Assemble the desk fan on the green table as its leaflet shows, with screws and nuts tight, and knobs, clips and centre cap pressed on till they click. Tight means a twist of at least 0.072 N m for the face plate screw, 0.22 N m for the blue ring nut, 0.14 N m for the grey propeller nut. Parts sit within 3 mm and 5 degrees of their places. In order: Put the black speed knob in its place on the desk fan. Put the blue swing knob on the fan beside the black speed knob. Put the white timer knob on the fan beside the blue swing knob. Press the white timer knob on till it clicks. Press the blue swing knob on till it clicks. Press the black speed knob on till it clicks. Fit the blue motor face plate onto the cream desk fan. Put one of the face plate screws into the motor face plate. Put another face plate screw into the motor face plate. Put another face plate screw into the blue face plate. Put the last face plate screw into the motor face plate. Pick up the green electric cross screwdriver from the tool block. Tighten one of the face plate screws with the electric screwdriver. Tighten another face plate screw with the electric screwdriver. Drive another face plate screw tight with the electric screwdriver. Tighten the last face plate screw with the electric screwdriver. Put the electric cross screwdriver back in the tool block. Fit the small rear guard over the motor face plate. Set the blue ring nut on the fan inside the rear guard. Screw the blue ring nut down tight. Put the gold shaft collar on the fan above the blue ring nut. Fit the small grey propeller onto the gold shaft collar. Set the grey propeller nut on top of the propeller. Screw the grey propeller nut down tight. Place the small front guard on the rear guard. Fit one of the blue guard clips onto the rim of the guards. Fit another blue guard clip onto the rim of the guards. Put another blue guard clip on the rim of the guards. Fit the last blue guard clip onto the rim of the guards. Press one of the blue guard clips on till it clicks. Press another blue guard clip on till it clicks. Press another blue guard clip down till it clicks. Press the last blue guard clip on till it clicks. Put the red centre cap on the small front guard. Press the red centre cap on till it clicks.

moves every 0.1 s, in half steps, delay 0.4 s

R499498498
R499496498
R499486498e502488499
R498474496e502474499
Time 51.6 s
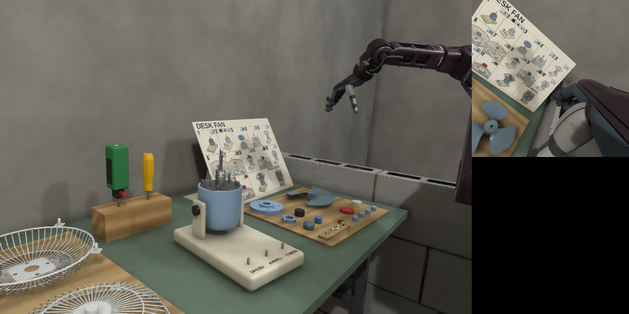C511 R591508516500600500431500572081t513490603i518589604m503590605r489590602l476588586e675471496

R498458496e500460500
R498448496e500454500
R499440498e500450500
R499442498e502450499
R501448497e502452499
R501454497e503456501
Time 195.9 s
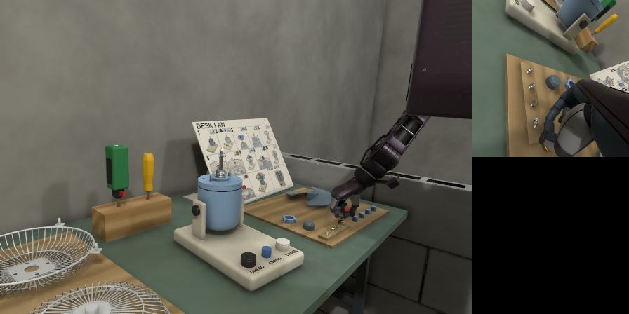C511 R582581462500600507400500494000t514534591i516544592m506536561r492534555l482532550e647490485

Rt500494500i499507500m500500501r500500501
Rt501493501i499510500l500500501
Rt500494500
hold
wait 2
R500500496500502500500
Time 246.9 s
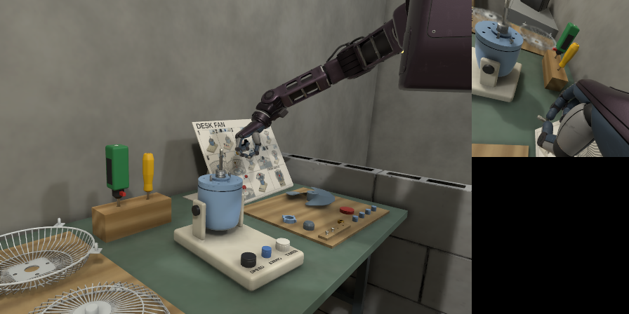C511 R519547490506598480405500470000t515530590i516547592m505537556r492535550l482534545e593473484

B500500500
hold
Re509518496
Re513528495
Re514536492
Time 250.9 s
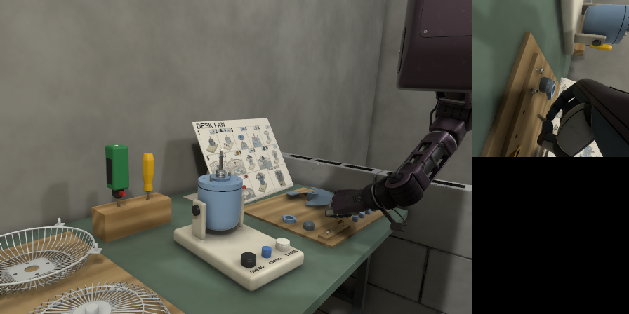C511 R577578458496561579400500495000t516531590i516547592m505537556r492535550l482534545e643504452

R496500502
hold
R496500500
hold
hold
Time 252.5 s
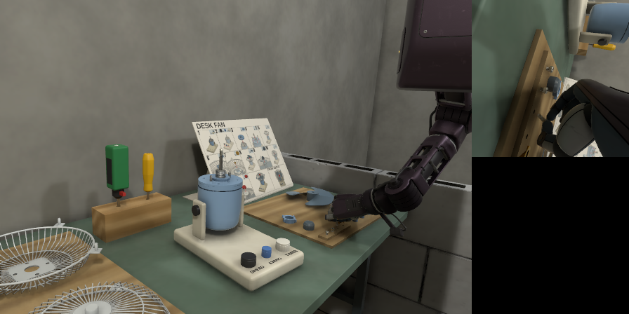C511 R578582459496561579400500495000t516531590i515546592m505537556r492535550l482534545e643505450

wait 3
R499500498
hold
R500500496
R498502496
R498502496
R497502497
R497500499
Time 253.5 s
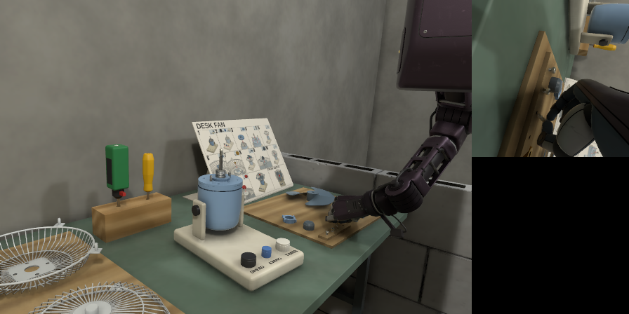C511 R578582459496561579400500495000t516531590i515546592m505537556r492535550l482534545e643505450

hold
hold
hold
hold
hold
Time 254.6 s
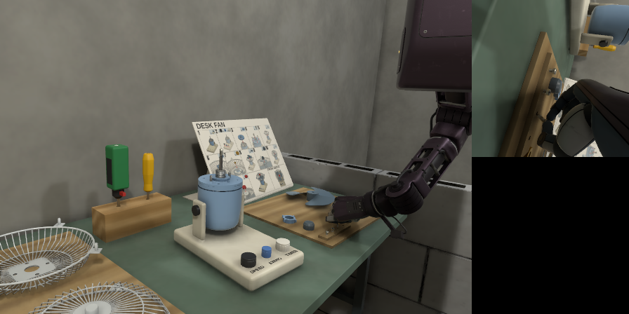C511 R578582459496557582400501495000t516530590i516546592m505537556r492535550l482534545e643507448

hold
hold
R497500499
hold
Rt500504498i501496498
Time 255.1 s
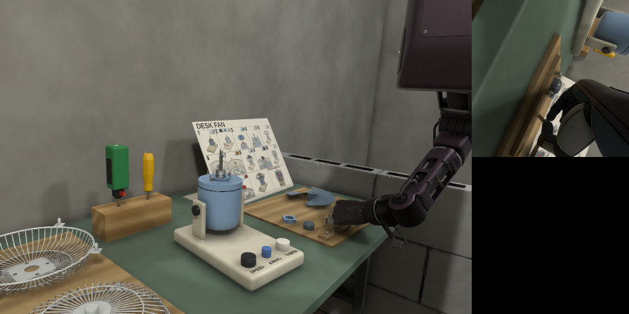C511 R578581458498544590400504495000t515530591i516546592m505537556r492535550l482534545e642511444

R497500499
R495500498
R495502498
hold
hold
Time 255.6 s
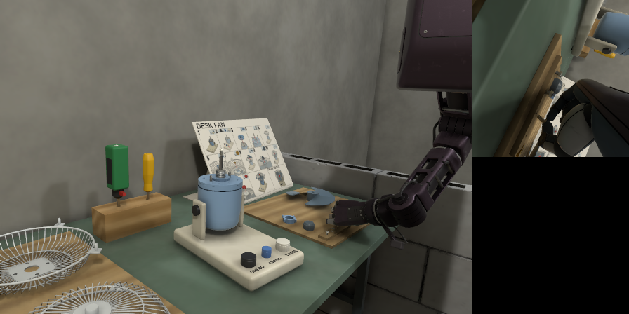C511 R578581458498544590400504495000t515530591i516546592m505537556r492535550l482534545e642511444

R499502498
hold
hold
R499502498
hold
R498504496
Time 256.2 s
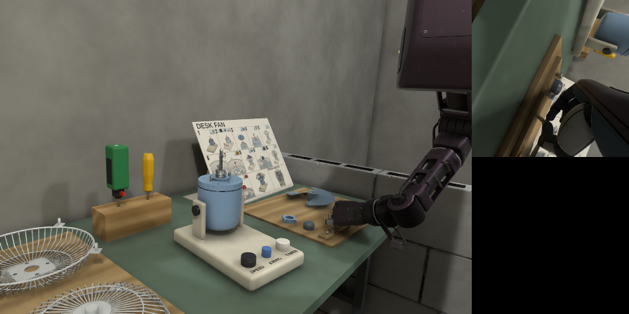C511 R577582457498544590400504495000t515530591i516546592m505537556r492535550l482534545e641512443

R497498499
R498498501
Rt502505497
Ri500498499
Rt501502499
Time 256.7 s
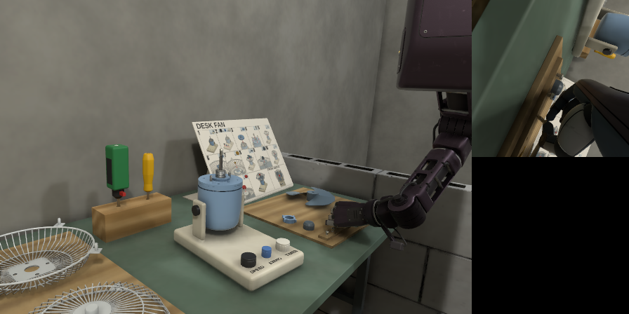C511 R577582457498544590400504495000t513530591i516546592m505537556r492535550l482534545e641512443

hold
R497496499497498499500t500501500i500499500
R497490499490496498500t500498500i500503500m500500502r500500502l500500501
R498484501482490494500t500494501i499508501m500501503r500498503l501498503
R499482503475486491500t500493501i499509501m500500504r500499505l500499505
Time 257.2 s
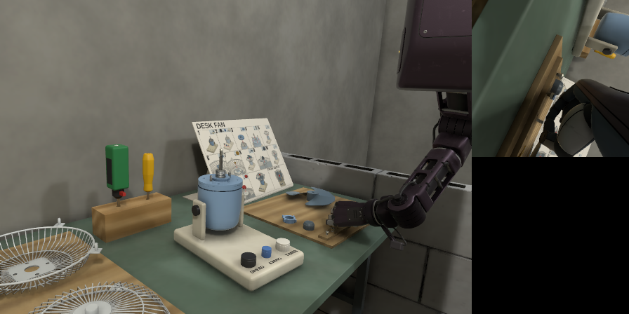C511 R577582457498544590400504495000t515534589i516543591m506537556r492535550l482534545e642512443

R498486505471482488500m500501503
R498492505467482488500m500499504
R496496506467480488500t500499500r500500501
R496498506467480488500
R496500506466480486500
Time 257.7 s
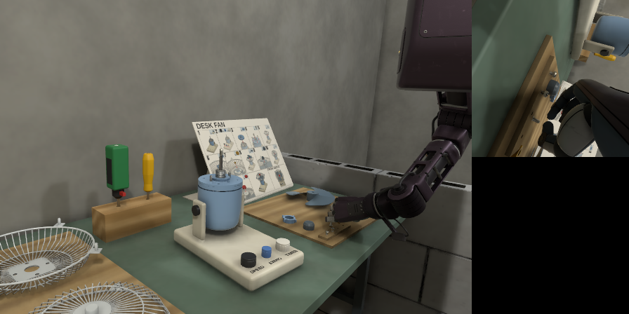C511 R577579457494555583401507488004t515528590i515551592m506537559r492533553l482532548e643504451

R496502506466482486500
R496500506466482486500
R494500507465482489500
R494500507465480489500
R494502507465480489500
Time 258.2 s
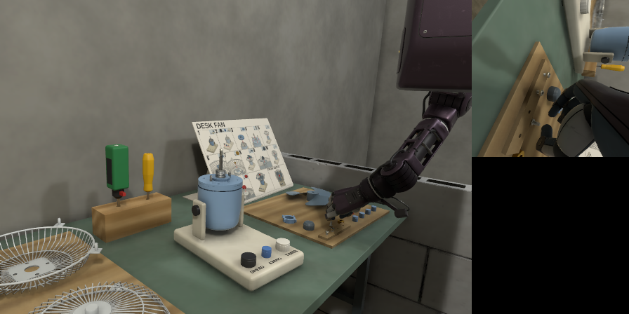C511 R577580458489576564405512470006t515526591i515553592m506536563r492534555l482533550e641492463

R496502506466480486500
R496502506466482486500
R494502507467482488500
R492502508469484489500
R494502507472484490500
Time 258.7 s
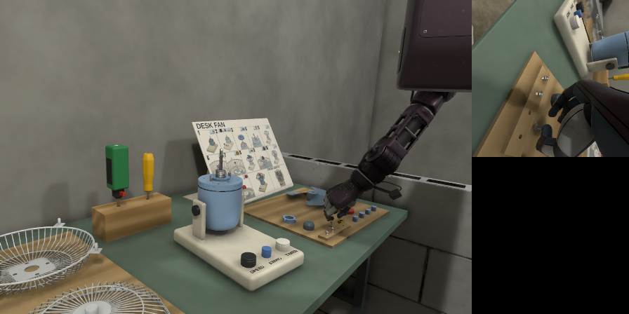C511 R576581459489592539413509452006t515526591i515553592m506536563r492534555l482533550e637484470

R494502507475486491500
R498502505479488492500
R497502503483490492500
R499500503489494494500e486502504
hold
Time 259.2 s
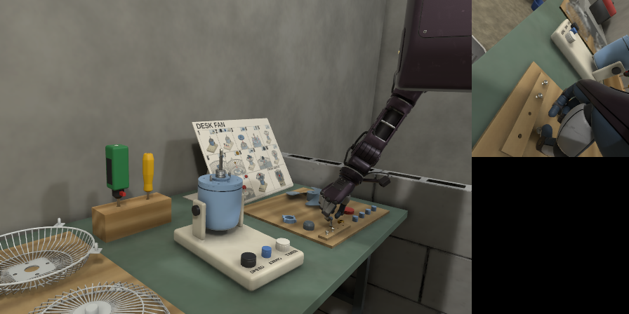C511 R575582460494599513421503439006t515526591i515553592m506536563r492534555l482533550e625479477

R501500497
hold
hold
hold
hold
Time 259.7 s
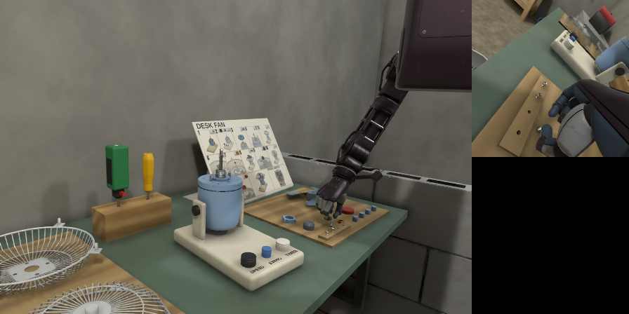C511 R575582461498600503424500435006t515526591i515553592m506536563r492534555l482533550e621479479

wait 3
R496506502
R495512504
R495518504
R497520503
R498520501
R497516499
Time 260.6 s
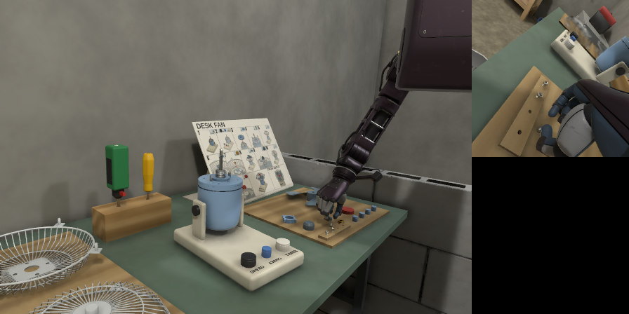C511 R575583461498600503424500434006t515526591i515553592m506536563r492534555l482533550e621480478

R499510498
hold
hold
hold
R499500498
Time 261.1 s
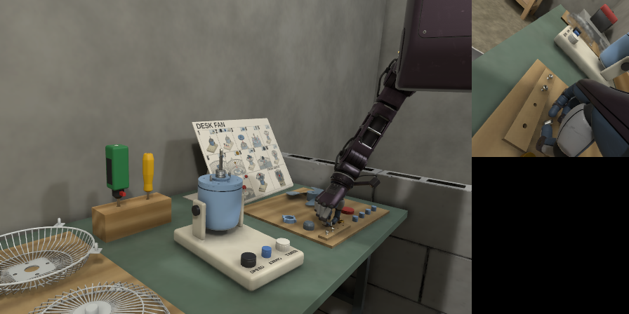C511 R574587461498600503424500435006t515526591i515553592m506536563r492534555l482533550e620484478

R498500501
hold
hold
R499500498
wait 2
Rt500505500i500495500
hold
Ri501495500
Rt500503500i501495500
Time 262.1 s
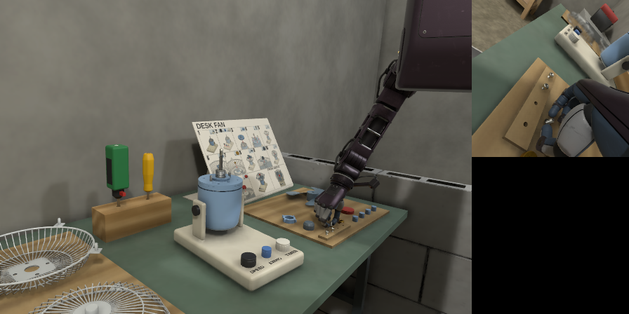C511 R574588462497600503424500435006t515526591i515553592m506536563r492534555l482533550e619484478

Rt500498500i500498500
R499500498t500499499i500498499m500500499l500500499
Rm500500498r499500499
Rt500502499i500498499r500501498l500500498
R499498498m500500498
R499496498m500500498
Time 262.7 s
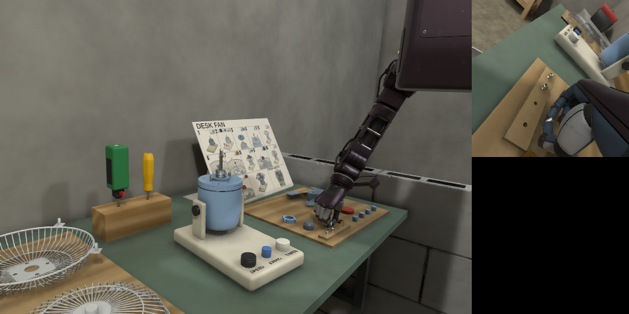C511 R574587462498600503424500435000t514530591i515547592m506536563r492534555l482533550e619484478

hold
hold
hold
R495498504500508500500
R491498508500516500500
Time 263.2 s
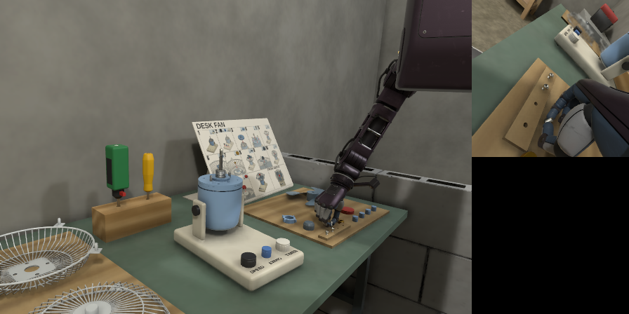C511 R574587462498600503424500435000t514530590i516546592m506536560r492534553l482533548e620484478

R488498512500528500500
R487498510500536500500
R489498511500542500500
R492498508500542500500
R494500507500544500500
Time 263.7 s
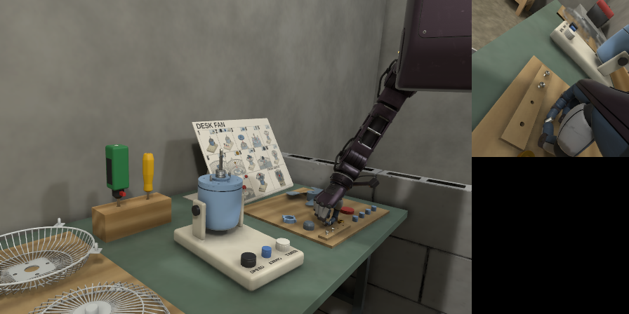C511 R573587463498600503419500442000t514530590i516546592m506536559r492535553l482533548e620484477

R496500506500544500500
R496500506500542500500
R495500509503542501500
R492500508503542501500
R495500509500544500500
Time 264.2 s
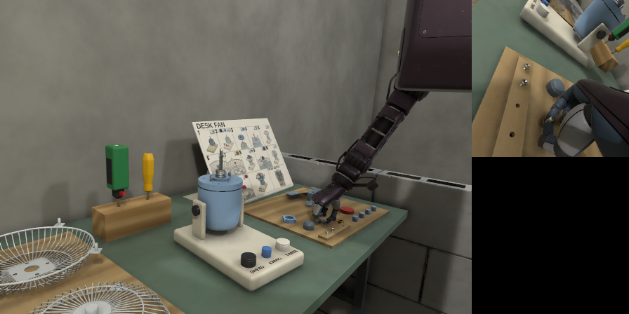C511 R571587465499600503404500473000t514530590i516546592m506536559r492535553l482533548e628487473

R495500509500544500500
R495500509500544500500
R494500507503542501500
R494500507503540501500
R495500504502536499500
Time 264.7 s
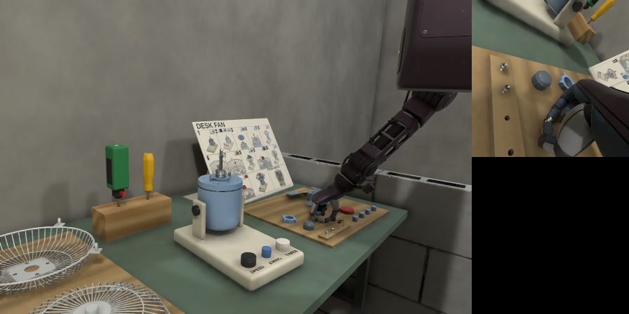C511 R571587468500600503400500508000t514530590i516546592m506536559r492535553l482533548e637493465

R495500504500530500500
R497502503500522500500
R496504502500516500500
R497502499502510499500
hold
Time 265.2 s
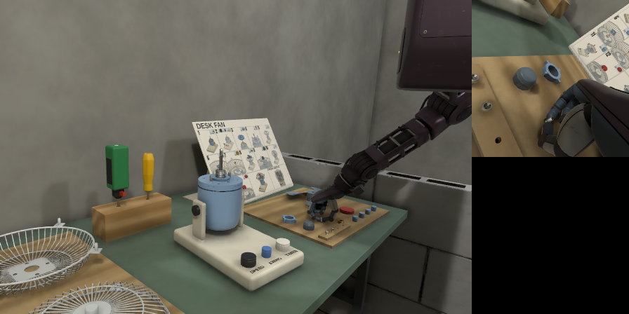C511 R570587469501600503408500538000t514530590i516546592m506536559r492535553l482533548e642500456

hold
hold
hold
hold
Rt500501500i500499500
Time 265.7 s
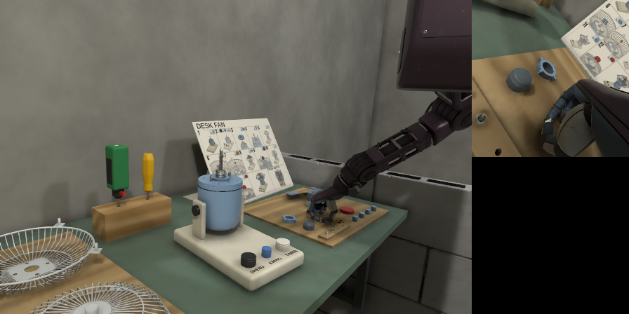C511 R570588469502600503411500545000t514530590i516546592m506536559r492535553l482533548e643503453

Rt500499500i500501500
Rt500496500i500504500
Rt500495500i499505500
Rt500497500i499505500m500500501
Rm500500502r500500501l500500501
Rt500501500i500502500
R500500500498500501500m500500502r500500502
R498496501494500502500l500500501
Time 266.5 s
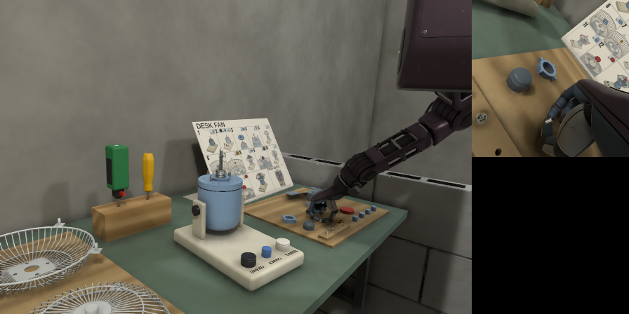C511 R570588469502600503411500545005t514526590i515550592m506536559r492535553l482533548e643503453

R499490503489500505500r500499501
R501486506488500507500
R504488509486500508500
R504492509
R503492507
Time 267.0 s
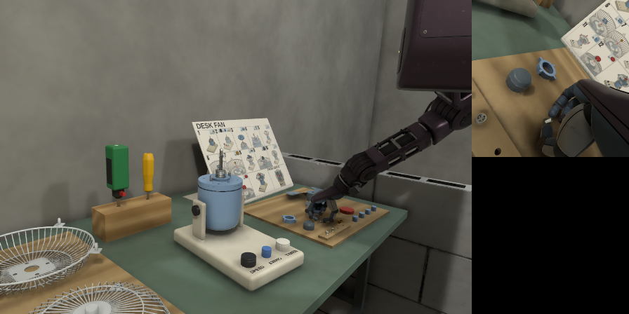C511 R570587470500600500411500545005t514527590i515552592m506536562r492534555l482533549e643501455

hold
hold
Rl501500501
hold
hold
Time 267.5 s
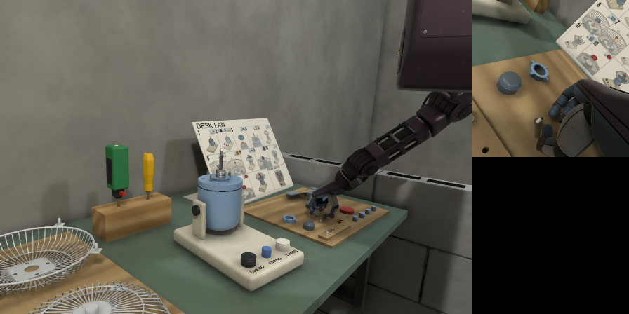C511 R570585471496600494411500545005t514527590i515552592m506536562r492534555l482533549e643497458

Rt500504500i500495500
hold
Rt500504500i500495500
Rt500503500i500495500
Ri500495500
Rt500503500i500495499
Rt500503500i500497499
Rt500504500
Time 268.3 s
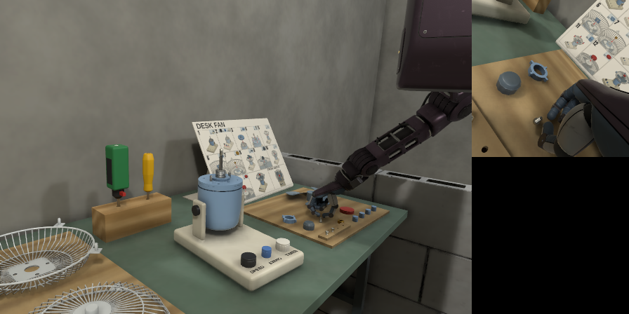C511 R570585471496600494411500545000t514531590i515547592m506536562r492534555l483533550e643497458

R499500498t500504500i500499500
R498500494t501502498i501497498l500500499
R497500493t501502498i501496498m500500498r499500498l500500498
R496500491m500500497
R496500491r500500498l500500498
R494500492m500500498r500501498l500500498
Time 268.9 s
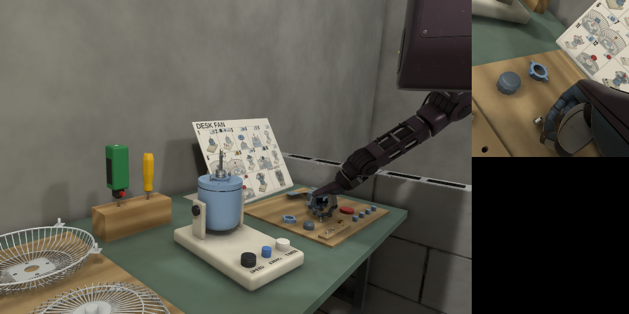C511 R570585471496600494411500545000t514534591i516544592m506536562r492533555l483533550e643497458

R494500492m500500498
R494500492t501505498i501495497l500501499
R496500491t501507497i501493496m500500498r500500498l500501498
R497500493m500500497
R496500495r500500498
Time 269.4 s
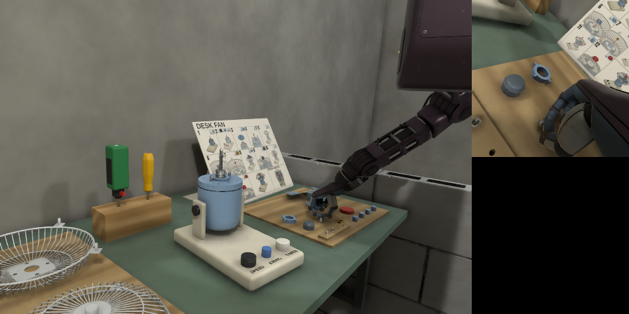C511 R570585469496600494411500545000t515534590i516543591m506536558r492534552l482533547e643498457

Rt501507496m500500498r500500498l500501498
R497498497m500501498r500501498
Rr500501498
Rl500500499
R499500498498498501500m500501499l500500499
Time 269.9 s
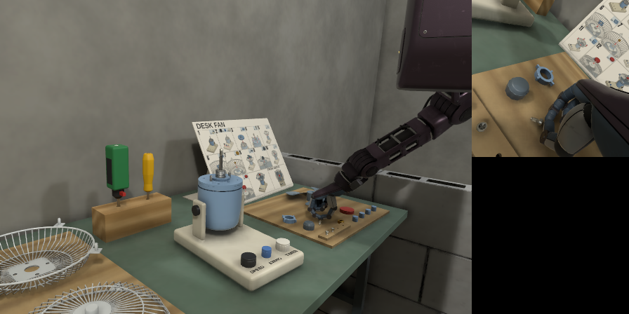C511 R569585468496600494411500545000t514534590i517542592m506536555r492534550l482534545e643499456

R498500496494490502500t501503497i500497497m500500501r500500501l500500501
R498500494488482503500t500497499i499505499m500500505r500499504l501499503
R496500495484478504500t500492500i499510500m500498507r500499507l501498506
R496498495483478505500i499510501m500499504l500499503
R498498494483476507500
R498498496483478507500m499500503r500500502l500500501
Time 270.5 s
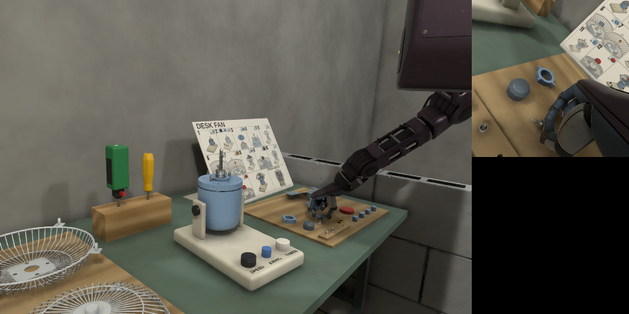C511 R569585467496600492409500542000t514534590i516542591m506538554r492535548l481535544e642497459

R499502498489484505500
R500506500
R501510497i500499500l500500501
R501510497
R499508498
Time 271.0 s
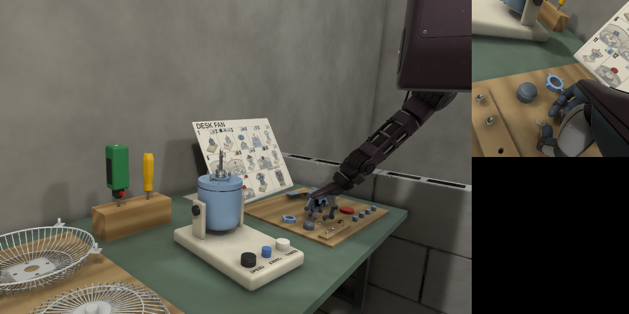C511 R568585466494597478403499525006t514526590i515553592m505536560r492534555l482533548e633490470

R499506498
R499506498
hold
hold
R499502498
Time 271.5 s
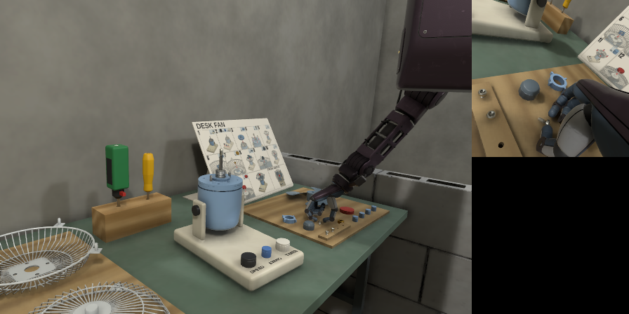C511 R568587466494597476403499523006t514526590i515552592m505536562r492534556l482533549e631491470

hold
hold
Rt501501500
hold
hold
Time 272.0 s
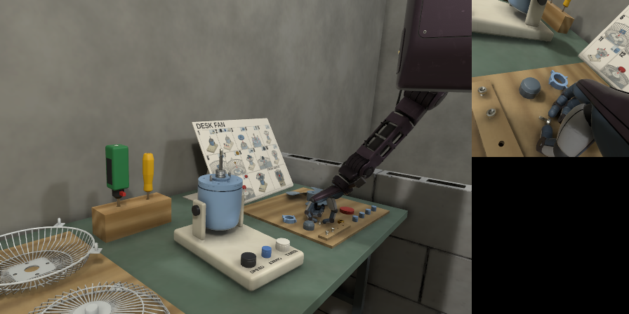C511 R568588466494597476403499523006t514526590i515552592m505536562r492534556l482533549e631492469

R497500497
R496500495
hold
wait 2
Rt499504500i500495500
hold
